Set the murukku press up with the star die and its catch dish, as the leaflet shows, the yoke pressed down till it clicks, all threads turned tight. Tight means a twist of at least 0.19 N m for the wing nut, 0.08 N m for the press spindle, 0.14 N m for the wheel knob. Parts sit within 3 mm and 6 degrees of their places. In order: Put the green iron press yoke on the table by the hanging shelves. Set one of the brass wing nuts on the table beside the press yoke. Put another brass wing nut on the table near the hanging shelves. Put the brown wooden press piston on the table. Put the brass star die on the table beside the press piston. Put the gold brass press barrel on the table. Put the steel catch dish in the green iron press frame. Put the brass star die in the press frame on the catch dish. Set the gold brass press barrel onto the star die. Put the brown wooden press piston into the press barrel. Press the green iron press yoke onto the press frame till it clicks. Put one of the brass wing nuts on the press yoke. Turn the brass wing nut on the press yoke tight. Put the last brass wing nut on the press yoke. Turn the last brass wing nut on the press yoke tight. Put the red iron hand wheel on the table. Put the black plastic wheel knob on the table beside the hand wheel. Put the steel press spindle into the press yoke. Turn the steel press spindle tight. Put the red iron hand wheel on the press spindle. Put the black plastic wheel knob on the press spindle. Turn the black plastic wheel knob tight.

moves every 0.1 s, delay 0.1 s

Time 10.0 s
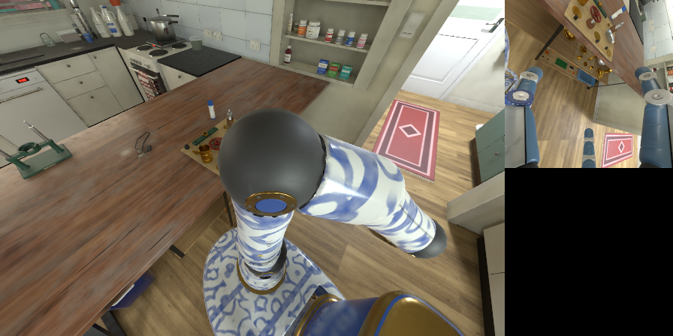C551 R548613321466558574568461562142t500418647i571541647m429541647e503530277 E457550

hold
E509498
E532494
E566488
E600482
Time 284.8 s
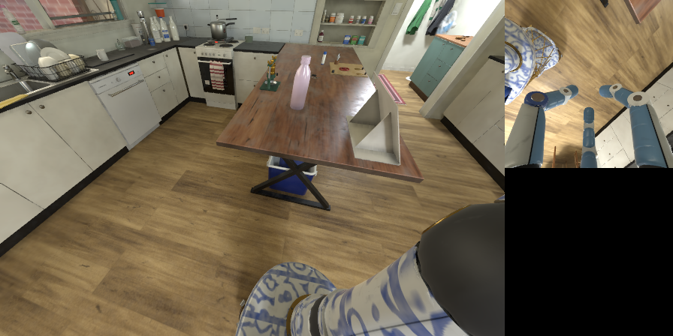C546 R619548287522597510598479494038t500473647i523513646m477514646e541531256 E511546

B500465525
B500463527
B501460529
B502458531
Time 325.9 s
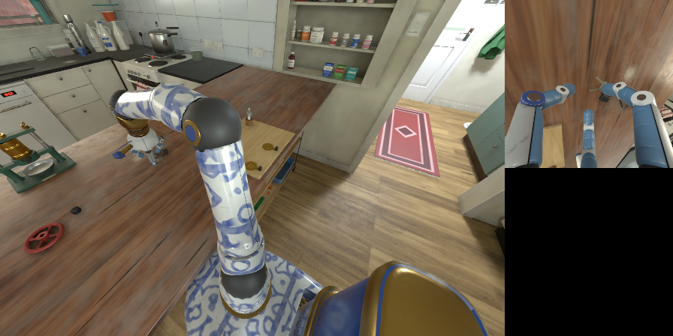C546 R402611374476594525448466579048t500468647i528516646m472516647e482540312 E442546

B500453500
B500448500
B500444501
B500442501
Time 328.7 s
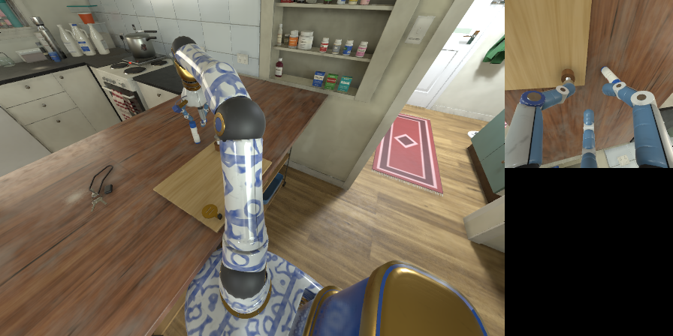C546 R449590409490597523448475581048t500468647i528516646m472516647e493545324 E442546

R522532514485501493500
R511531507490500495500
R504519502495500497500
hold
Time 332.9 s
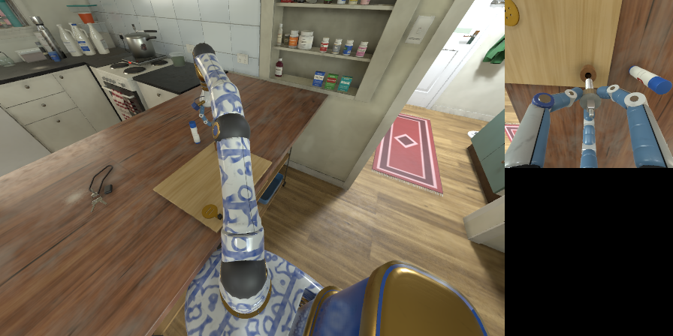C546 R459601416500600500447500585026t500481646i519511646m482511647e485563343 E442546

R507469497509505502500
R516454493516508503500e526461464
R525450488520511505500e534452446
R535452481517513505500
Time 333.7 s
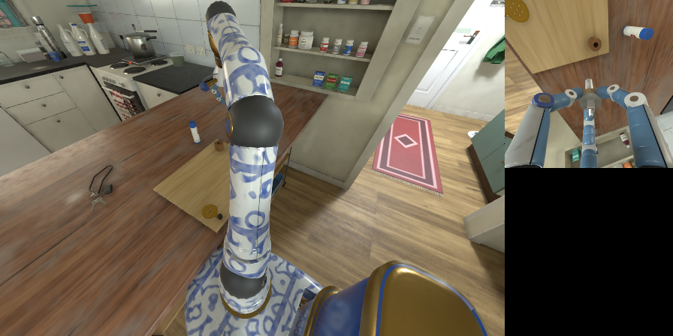C546 R481571404498595531476469592026t500481646i519511646m482511647e499539312 E442546

R547476464499514499500
R546479466501513499500
R543481469503510499500
R536485475502506500500
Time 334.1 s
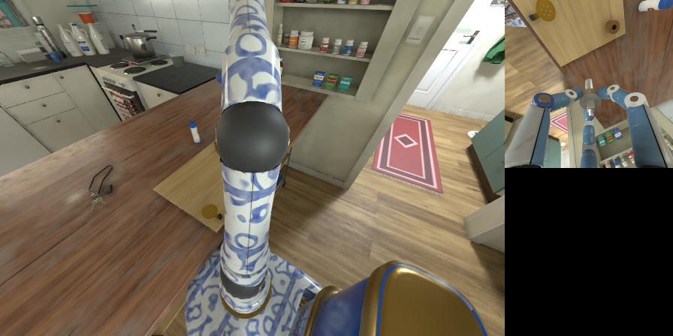C546 R503561389504594533496467594026t500481646i519512646m482511647e497533292 E442546

R527489482
R515495491500501499500
R505498497500500499500
hold
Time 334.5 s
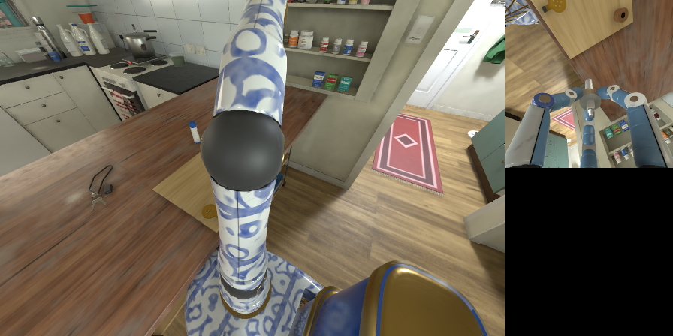C546 R510558384505594534498466594026t500481646i519512646m482511647e496532288 E442546

hold
hold
hold
hold
B500502500
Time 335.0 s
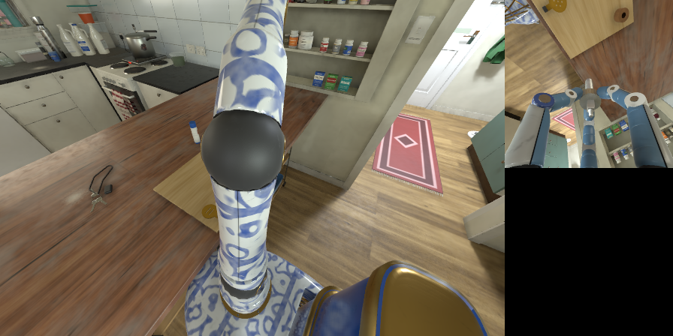C546 R510558384505594534498466594026t500481646i519512646m482511647e496532289 E442546

B500505500
B499508500
B499510500
B499513500
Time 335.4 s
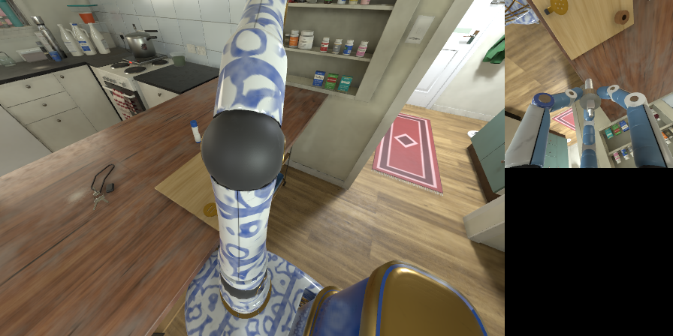C546 R510558384505594534498466594026t500481646i519512646m482511647e496532289 E442546

B499516500
B498519500
B498521500
B498523500
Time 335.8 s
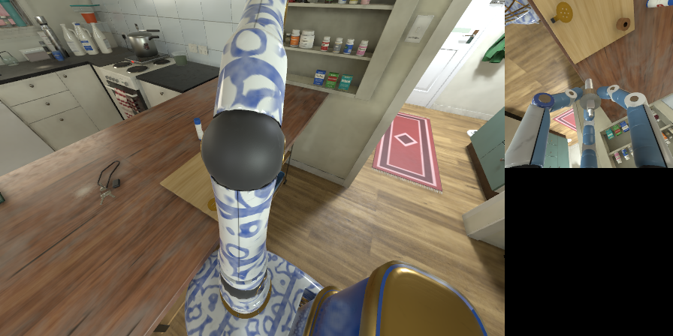C546 R510558384505594534498466594026t500481646i519512646m482511647e497532290 E442546

B498526499
B498529499
B498531500
B497533500
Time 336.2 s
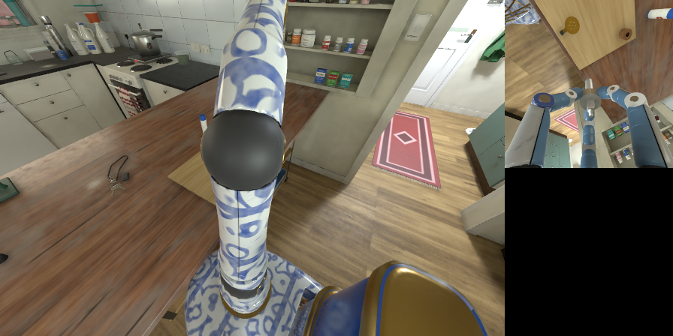C546 R510558384505594534498466594026t500481646i519512646m482511647e497532290 E442546

B497536500
B497538500
B497540500
B496542499
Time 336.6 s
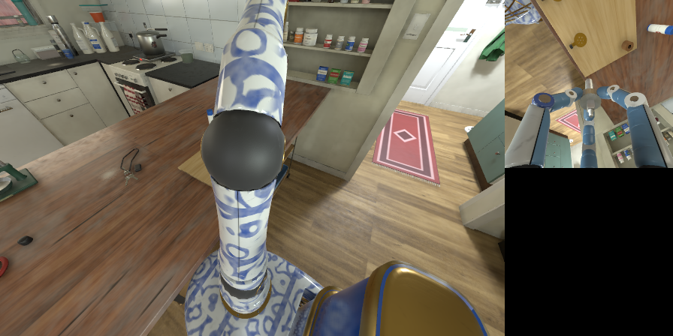C546 R510558384505594534498466594026t500481646i519512646m482511647e497532290 E442546

B496543499
B497545500
B497548500
B496550499
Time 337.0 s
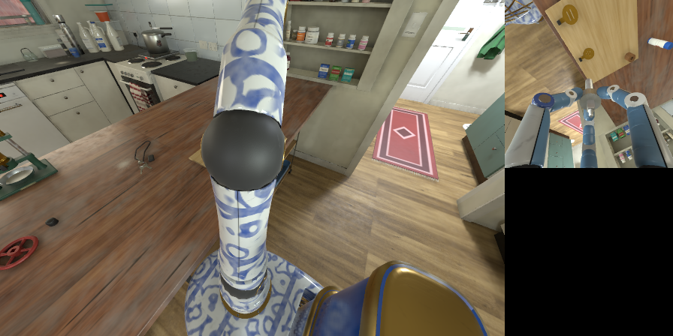C546 R510558384505594534498466594026t500481646i519512646m482511647e497532291 E442546

B495551499
B496552500
B496554500
B496554500
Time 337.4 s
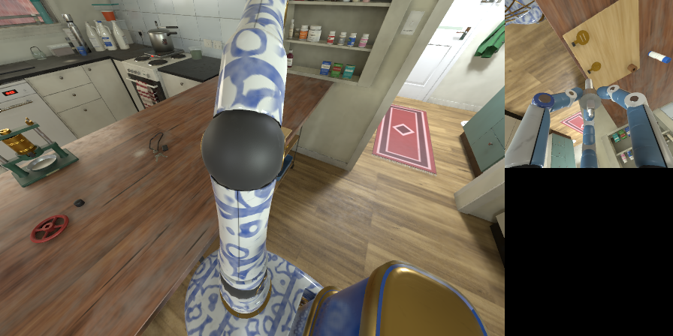C546 R510558384505594534498466594026t500481646i519512646m482511647e498532291 E442546

B495556499
B495556499
B495558500
B495559500
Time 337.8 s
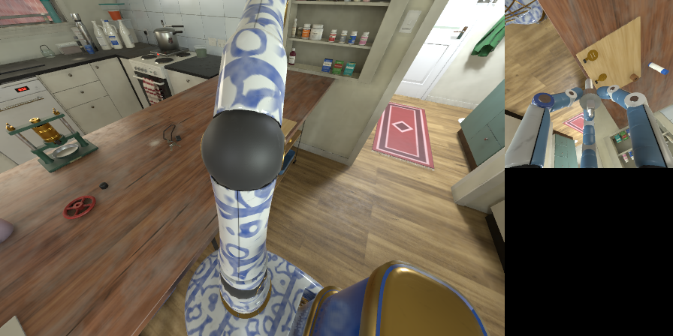C546 R510558384505594534498466594026t500481646i519512646m482511647e496532288 E442546

Rm526483482 B495560499
B495560499
B496560500
B496561500
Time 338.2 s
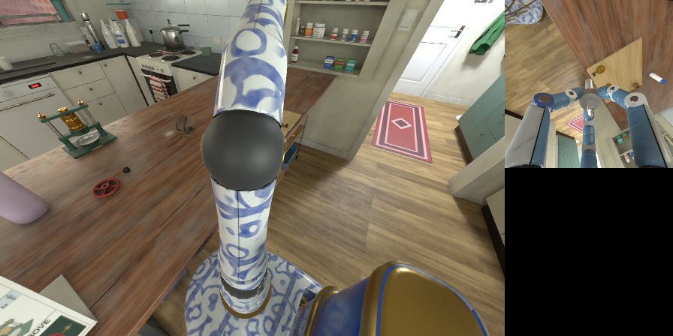C546 R510558384505594534498466594026t500481646i519512646m482510647e498532291 E442546

B495561499
B495561499
B495561500
B495561500
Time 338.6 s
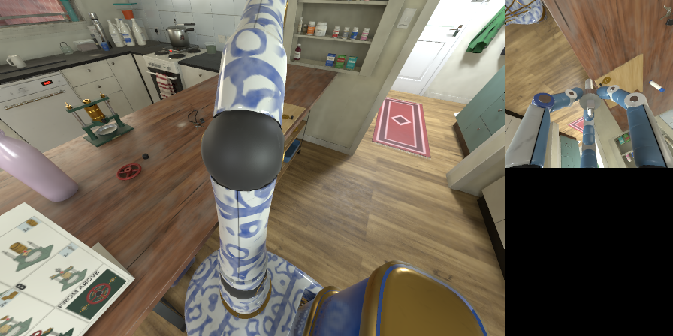C546 R510558384505594534498466594026t500481646i519512646m482510647e497532291 E442546

B495560500
B495559499
B495558499
B495558499
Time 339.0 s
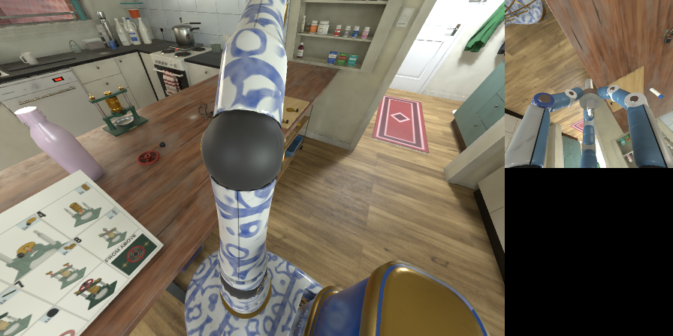C546 R510558384505594534498466594026t500481646i519512646m482510647e496532289 E442546

B496558500
B496557500
B495555500
B495553499
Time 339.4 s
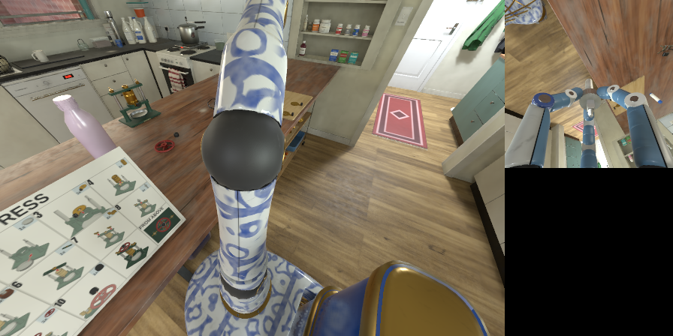C546 R510558384505594534498466594026t500481646i519512646m482510646e498532291 E442546

B496553499
B496552500
B496551500
B496548499
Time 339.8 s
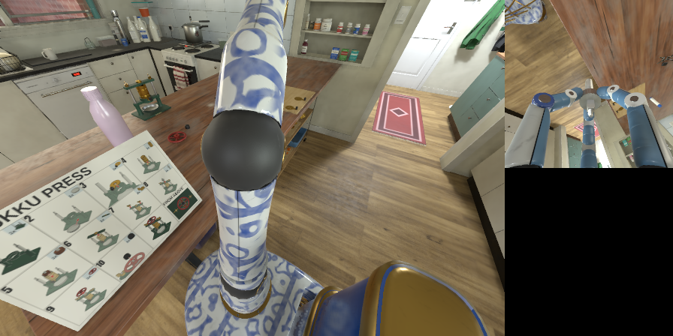C546 R510558384505594534498466594026t500481646i519512646m482510646e498532291 E442546

B496546499
B496545500
B497543500
B497541500
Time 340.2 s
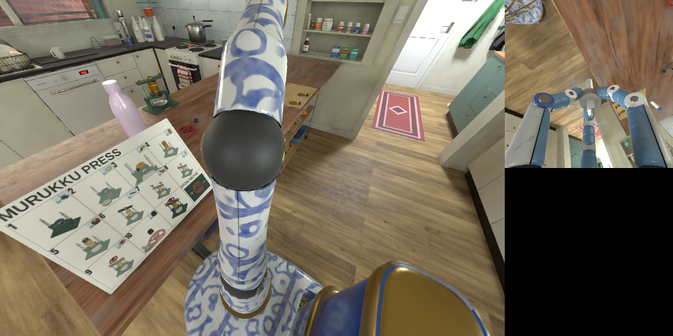C546 R510558384505594534498466594026t500481646i519512646m482510646e497532291 E442546

Ri475485484m527484483 B497539500
B497537500
B497535499
B497532499
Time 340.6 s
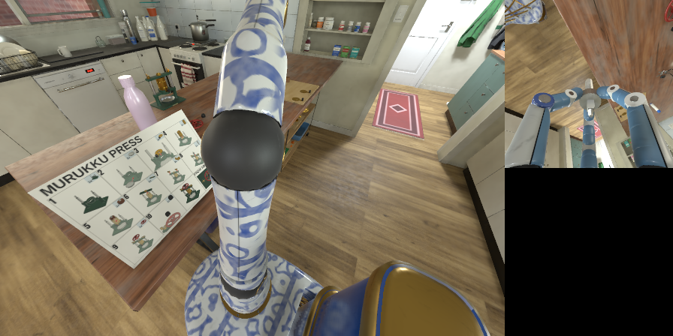C546 R510558384505594534498466594026t500481646i519511646m482511647e497532290 E442546

B498530500
B498527500
B498525500
B498523500
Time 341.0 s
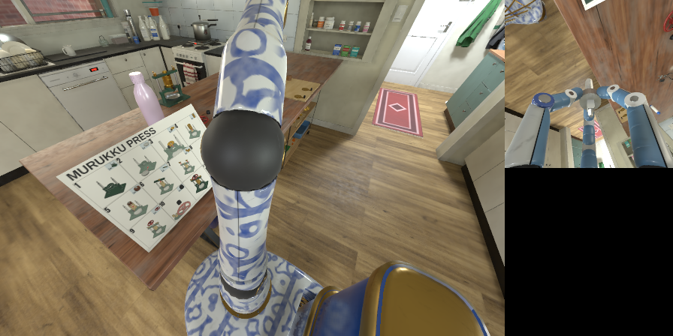C546 R510558384505594534498466594026t500481646i519511646m482511647e497532290 E442546

B498520500
B499517500
B499514500
B499512500
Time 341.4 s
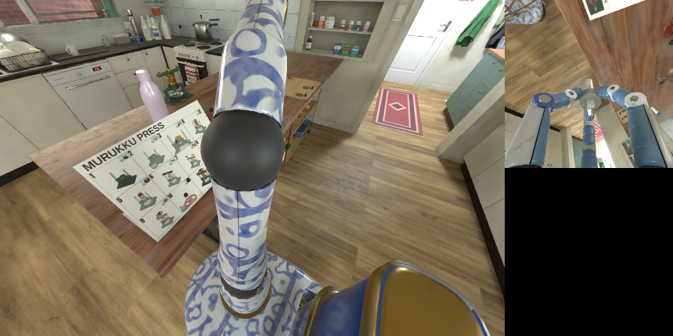C546 R510558384505594534498466594026t500481646i519511646m482511647e496532289 E442546

B499509500
B499507500
hold
B500502499
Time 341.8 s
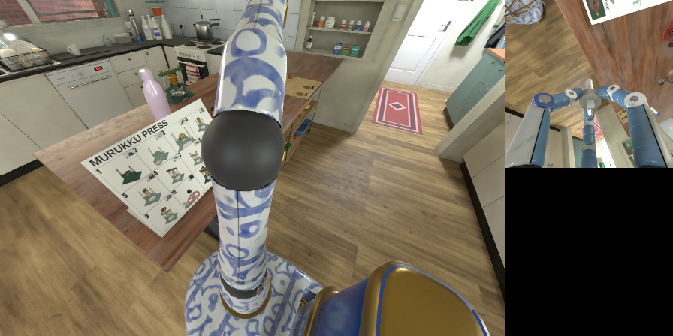C546 R510558384505594534498466594026t500481646i519511646m482511647e496532289 E442546

B500502498
B500504497
B500507495
B500510492
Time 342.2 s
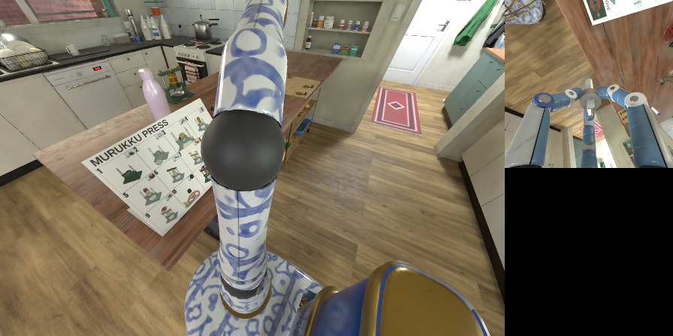C546 R510558384505594534498466594026t500481646i519511646m482511647e496532289 E442546

B500513490
B501516488
B501518486
B500521484
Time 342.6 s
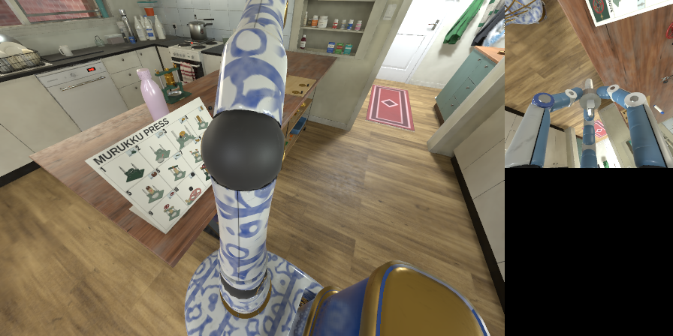C546 R510558384505594534498466594026t500481646i519511646m482511647e497532289 E442546

B500523483
B500527481
B501529479
B501531476
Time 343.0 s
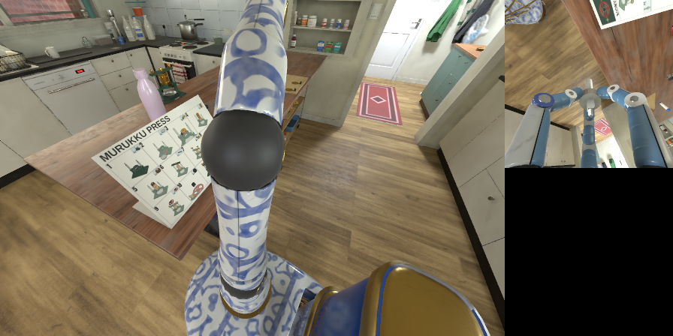C546 R510558384505594534498466594026t500481646i519511646m482511647e497532290 E442546

B501534474
B501536473
B501538472
B501540470
